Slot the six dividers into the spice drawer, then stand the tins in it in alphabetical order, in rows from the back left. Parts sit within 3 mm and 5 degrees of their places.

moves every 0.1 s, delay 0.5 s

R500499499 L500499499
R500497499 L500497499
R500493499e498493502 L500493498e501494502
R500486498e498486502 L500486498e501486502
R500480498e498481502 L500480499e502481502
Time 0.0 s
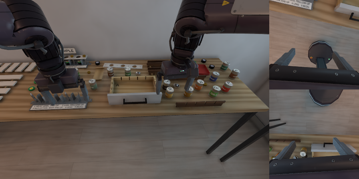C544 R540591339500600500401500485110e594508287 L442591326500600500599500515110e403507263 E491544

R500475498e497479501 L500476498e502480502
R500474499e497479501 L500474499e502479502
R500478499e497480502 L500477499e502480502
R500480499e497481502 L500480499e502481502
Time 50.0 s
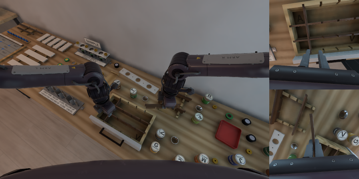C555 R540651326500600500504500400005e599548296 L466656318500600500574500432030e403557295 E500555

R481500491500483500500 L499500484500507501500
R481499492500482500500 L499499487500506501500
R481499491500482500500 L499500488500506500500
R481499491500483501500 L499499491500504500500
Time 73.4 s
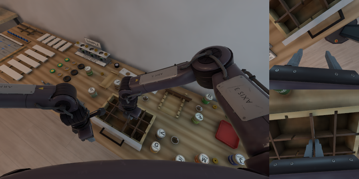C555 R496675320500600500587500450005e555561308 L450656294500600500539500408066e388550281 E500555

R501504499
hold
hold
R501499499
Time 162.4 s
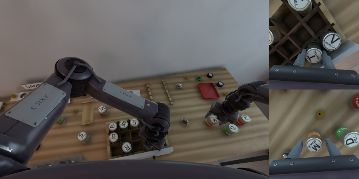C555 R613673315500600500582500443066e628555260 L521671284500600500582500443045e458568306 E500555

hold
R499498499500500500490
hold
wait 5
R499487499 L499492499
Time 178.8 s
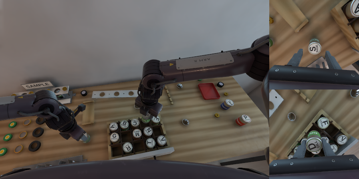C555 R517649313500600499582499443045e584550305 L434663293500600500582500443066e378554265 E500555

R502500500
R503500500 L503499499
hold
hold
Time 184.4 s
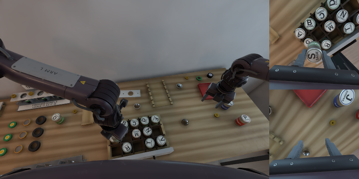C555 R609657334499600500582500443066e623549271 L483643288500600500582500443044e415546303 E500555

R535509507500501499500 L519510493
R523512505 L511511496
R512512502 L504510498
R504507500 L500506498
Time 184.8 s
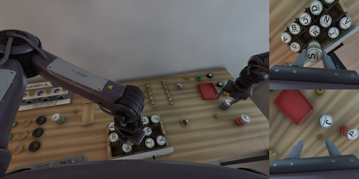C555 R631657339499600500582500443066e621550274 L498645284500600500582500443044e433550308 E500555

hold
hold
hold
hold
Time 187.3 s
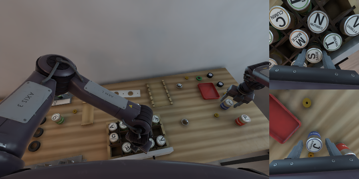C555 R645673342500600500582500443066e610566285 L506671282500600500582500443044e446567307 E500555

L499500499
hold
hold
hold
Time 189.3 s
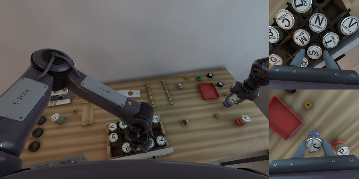C555 R645662342500600500582500443044e615557281 L505664282500600500582500443055e444562307 E500555

R448497483e505497490 L462499511
R447499482e501499497 L462499511
R446499482 L462500511
R447499482 L461500511
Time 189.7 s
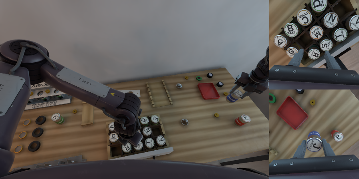C555 R636644339500600500582500443044e623547271 L493657286500600500582500443066e430555307 E500555

R448500482 L461500511
R447499483 L462499511
R447499483 L462500511e467503472
R448499483e488498521 L461500512
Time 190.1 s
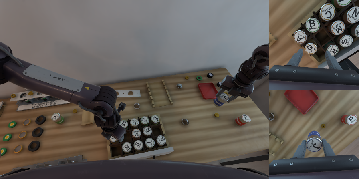C555 R613643332500600500582500443044e626546264 L476656291500600500582500443066e413550302 E500555

R448499483e486496525 L461500511e474504471
R447499483 L462499511e475505470
R447500482 L462500511
R448500482 L462500511
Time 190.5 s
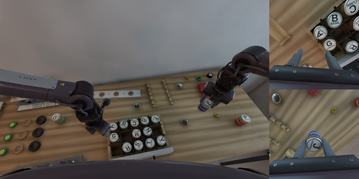C555 R590643325500600500582500443044e626547266 L460656297500600500582500443066e397548291 E500555

R449499483 L462499512
R449499483 L463500511
R449499483e462502533 L463500511e491503481
R448499483e456494533 L463499511
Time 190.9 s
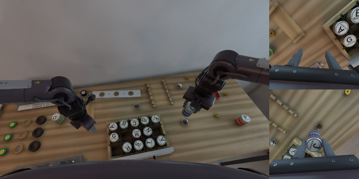C555 R567643318500600500582500443044e621546275 L443656303500600500582500443066e384550277 E500555

R448499483e450491531 L462499511
R449499483 L462499511
R450500482e449502521 L463501511
R450501483e445496517 L466503511
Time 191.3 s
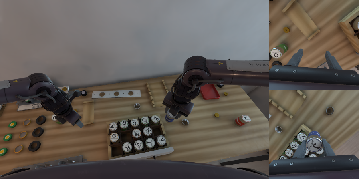C555 R544643310500600500582500443044e609547289 L426656308500600500582500443066e378550266 E500555

R451501483e443495512 L468504510
R455505485e449506507 L473506508
R461509486e459511504 L479509506
R475513490 L488511503
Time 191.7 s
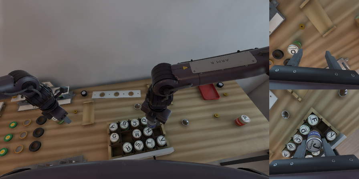C555 R521644303500600500582500443044e588546303 L409657313500600500582500443066e375550259 E500555

R487515494 L495510501
R496509498 L499505500
R501502499
hold
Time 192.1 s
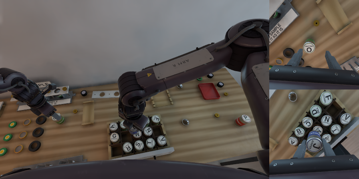C555 R499644296501600500582500443044e565545309 L395659318500600500582500443066e375550258 E500555

hold
hold
hold
L502499499
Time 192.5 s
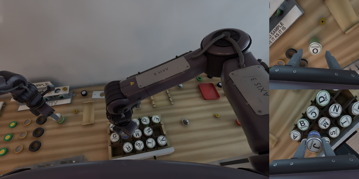C555 R491650293500600500582500443044e556550309 L391664319500600500582500443066e376552260 E500555

R503500500 L503499499
L503498499
hold
R501499499
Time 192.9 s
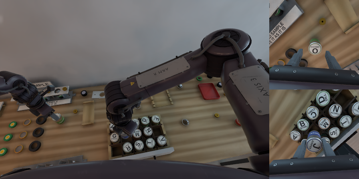C555 R491650293500600500582500443044e556550309 L391664319500600500582500443066e376552260 E500555

hold
R501502499 L501502499
R501509498 L502509499
R502519498 L502514499
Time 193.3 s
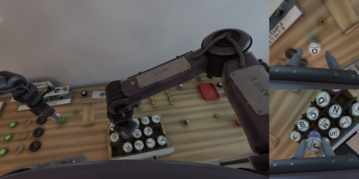C555 R491650294500600500582500443044e556550309 L391664319500600500582500443066e376552260 E500555

R502532498 L502516499e504510509
R501538499 L501514499e503511506
R501532499 L501510499
R501522499 L501506499
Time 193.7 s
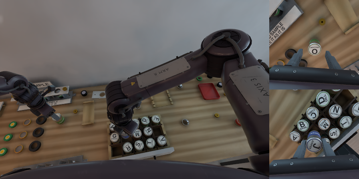C555 R491651294500600500582500443044e556550309 L391665320500600500582500443066e376552260 E500555

R501513498 L501504499
R501506498
hold
R501499500 L501499498
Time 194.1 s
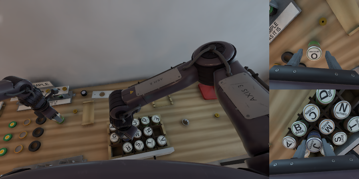C555 R491665293500600500582500443044e554558308 L391671319500600500582500443066e377555262 E500555

R501499500500500500511 L501499498500500500471
hold
L501499499
hold
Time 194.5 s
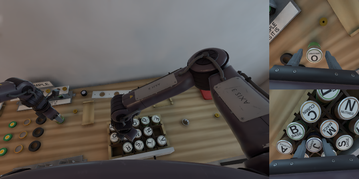C555 R491671293500600500582500443044e553562308 L392673320500600500582500443066e378556263 E500555

hold
hold
R501500499
hold
L501499499500500500490
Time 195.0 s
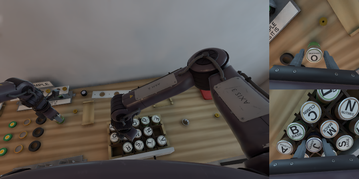C555 R491671293500600500582500443044e553562308 L392673319500600500582500443057e378556263 E500555

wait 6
R501487499 L501488499
R503475499500500500511 L501475499
R516470501 L501463499
R529470502e530475503 L502455498
R542479504e539478500 L506452498
R549490506e545486496 L512455498
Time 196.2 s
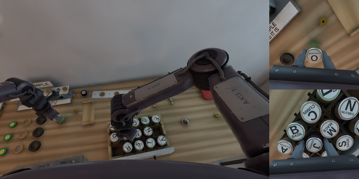C555 R491671293500600500582500443055e553562308 L392673320500600500582500443044e378556263 E500555

R552497507e547490493 L527467497
R553499507e547489488 L541481495
R553500506 L547491493
R552500506 L549496492
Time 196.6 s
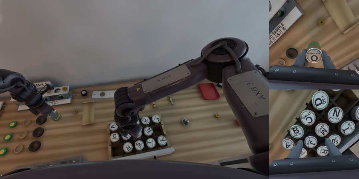C555 R498659294500600500582500443066e562554309 L392658319500600500582500443044e375552257 E500555

R552500506 L550498492
R552499506e549502468 L549499492e511497527
R551499506e549510462 L549499493
R552500506e543509460 L550499493
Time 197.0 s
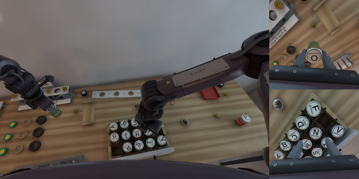C555 R520656298500600500582500443066e583548305 L402644318500600500582500443044e374549255 E500555

R553500507e538507458 L550500493
R552500506e533507457 L549499493
R552500506e525502461 L548499492
R552500506 L549499492
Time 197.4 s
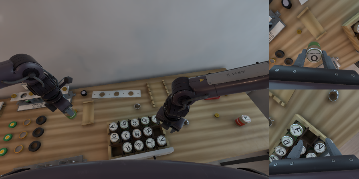C555 R540656300500600500582500443066e605546293 L421643316500600500582500443044e377549264 E500555

R551499506e510500482 L549499493e537494536
R551499507e512504469 L548500493e541491535
R551499507 L547499494
R552500504 L547499493
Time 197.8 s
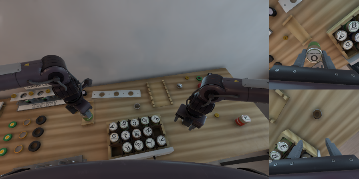C555 R565656304500600500582500443066e622550273 L445643313500600500582500443044e385548279 E500555

R550499507 L548499492e545498523
R549498507e503501490 L547499492e550491521
R550498506e501496495 L546499493e549496516
R550499506 L547499493
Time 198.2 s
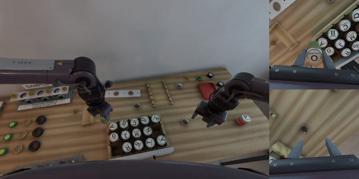C555 R588656307500600500582500443066e629550257 L467643310500600500582500443044e401547294 E500555

R550500507 L547500492
R549499507 L547500493
R549500506 L547501493
R548501506 L546502493e548503498
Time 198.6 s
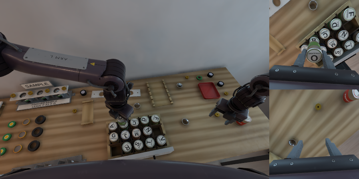C555 R611655310499600500582500443066e631551248 L489642307500600500582500443044e421545305 E500555

R544505505e494502522 L540506493
R537508504e493502526 L532510495
R524511504e492506523 L521512496
R512513501e494511517 L510513497
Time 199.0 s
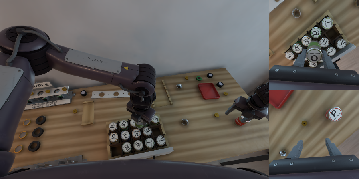C555 R634657314499600499582500443066e631551248 L510643304500600500582500443044e442548309 E500555

R504508499 L503508499
hold
hold
hold
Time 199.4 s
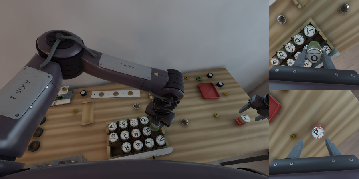C555 R654659316499600500582500443066e628552256 L529646301500600500582500443044e460551307 E500555

hold
L499499499
R497499499 L498499498
R496498498 L497499498
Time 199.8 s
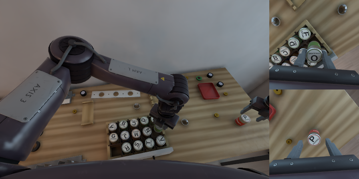C555 R658663317500600500582500443066e627554259 L532650301500600500582500443044e463553306 E500555

hold
hold
hold
R499507498 L500507499
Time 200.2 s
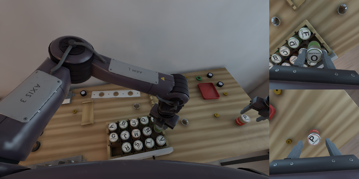C555 R658663317500600500582500443066e627554259 L532650301500600500582500443044e463553306 E500555

R499514498 L500517500
R499516498 L500530500
R499514498 L499538499e506527495
R499511498 L498534499501500500500e503530494
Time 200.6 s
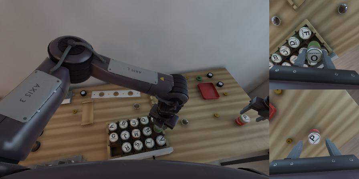C555 R657663317500600500582500443066e628554259 L532650301500600500582500443044e463553306 E500555

R499507499 L498526498e503529493
R498504499 L499516498e501521494
L499508499e501513496
R499499498 Le502505498
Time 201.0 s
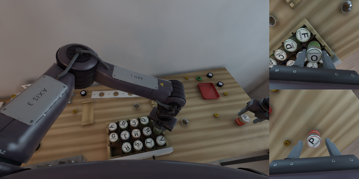C555 R657669316500600499582500443066e626556261 L532660301500600500582500443044e465558306 E500555

R499499498500500500471 L499501499500500500511
hold
hold
hold
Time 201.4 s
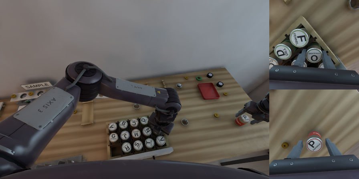C555 R657673316500600500582500443066e626559263 L532671301500600500582500443044e465570303 E500555

L499499499
hold
hold
hold
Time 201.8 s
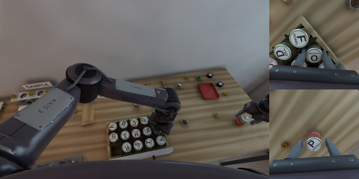C555 R657673316500600500582500443066e625559264 L532671301500600500582500443051e465571303 E500555

hold
R499498499501500500490
hold
hold
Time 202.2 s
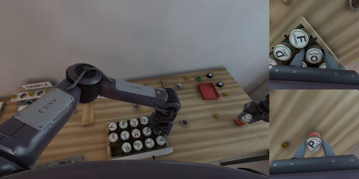C555 R657673316500600500582500443045e625559263 L532671301500600500582500443055e465571303 E500555

hold
hold
hold
hold
R499486498 L499493499
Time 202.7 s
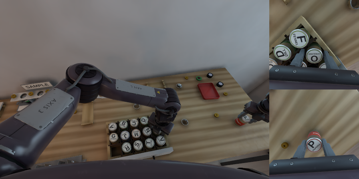C555 R657673316500600500582500443044e626559263 L532671301500600500582500443055e465571303 E500555

R499472498 L499486499
R498458498 L498479499
R497450498 L496475499
R490450496499500500500 L486476499
R479456495 L476481500500501500500
R464471492 L469487501500502500500e474489507
R452485488 L467492501e471489506
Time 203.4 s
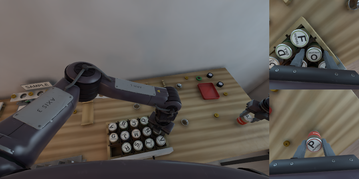C555 R657668316500600501582500443044e627556259 L532669301500600500582500443055e464570303 E500555

R447493487 L466496500500501500500
R447497487 L466497500500502500500
R447500487 L466499500
R447500487 L466500500500501500500
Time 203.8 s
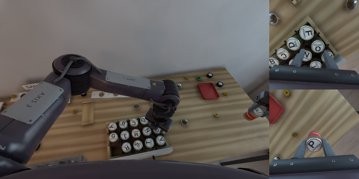C555 R653647316500600500582500443044e630550250 L526659301500600500582500442055e457565306 E500555

R447499488 L466500501500502500500
R446499487 L466499501
R447499487 L466499500500501500500
R447499488 L466500500500502501500e471494493
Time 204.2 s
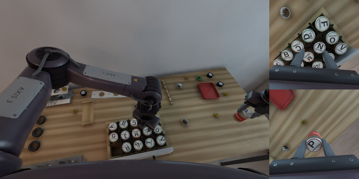C555 R631642311500600500582500443044e632551240 L512656302500600500580500440055e443561308 E500555

R447499488 L466500500e473493492
R447499487e495495528 L466500501500501500500e471493490
R447499487e492494534 L466500501500501500500e470493488
R447499488 L465499500500502500500
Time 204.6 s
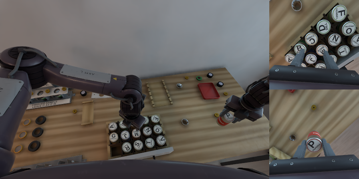C555 R608643305500600500582500443044e632551240 L497656303500600501579500439055e429560307 E500555

R447500487 L466499500
R447499487 L466500500500501500500
R447499487e472499552 L466500500500502500500
R447499488e465499553 L466500500
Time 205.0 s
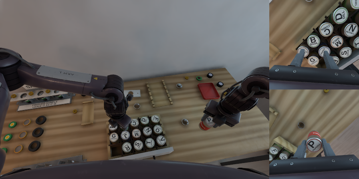C555 R585643300500600500582500443044e631550249 L483656303500600500578500437055e415557302 E500555

R447499487e458500552 L466499500500501500500
R447499487e449495550 L466499501500502500500
R448499487e444494545 L466500500e480493478
R448499487e440493539 L467499500500501500500e482495478
